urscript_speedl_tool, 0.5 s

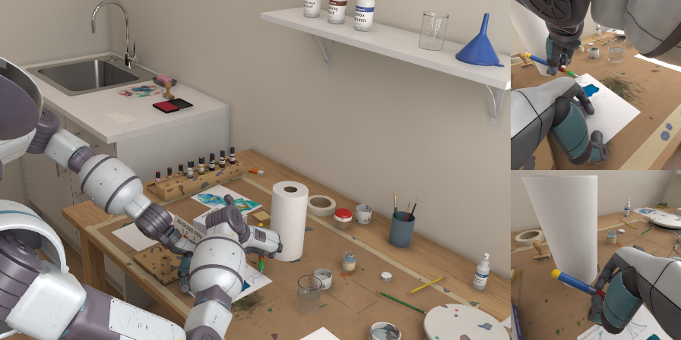R 70 1056 1549, -1 86 51, 100 4 -4, 0, tips 24 41 133, 27 71 135, 8 51 81. L -98 1095 1405, 15 91 -38, -93 0 -37, 22, tips 25 -28 132, 25 -88 134, 8 -54 91. Base. Camera 1854, 2 44 90, 100 -5 0

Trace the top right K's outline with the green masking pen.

speedl(in_tool([0.009, -0.012, 0.007, 0.00, 0.00, 0.00]), a=5) # right
rq_move(255) # right
set_thumb([0.000, 0.000, 0.000]) # right
set_index([0.000, 0.000, 0.000]) # right
set_middle([0.000, 0.000, 0.000]) # right
speedl(in_tool([0.000, 0.000, 0.000, 0.00, 0.00, 0.00]), a=5) # left
rq_move(209) # left
set_thumb([0.000, 0.000, 0.000]) # left
set_index([0.000, 0.000, 0.000]) # left
set_middle([0.000, 0.000, 0.000]) # left
set_base([0.000, 0.000, 0.000])
